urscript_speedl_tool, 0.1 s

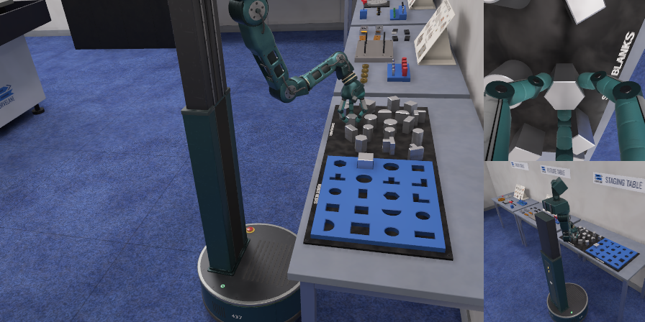R 377 831 1663, 0 100 0, -79 0 61, 38, tips 0 -27 153, 24 14 153, -24 14 154. Base. Camera 1708, -5 51 86, 100 10 0

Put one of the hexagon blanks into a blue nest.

speedl(in_tool([0.000, 0.000, 0.000, 0.00, 0.00, 0.00]), a=5)
rq_move(217)
set_thumb([0.000, 0.066, -0.018])
set_index([-0.079, -0.043, -0.034])
set_middle([0.080, -0.044, -0.033])
set_base([0.000, 0.000, 0.00])
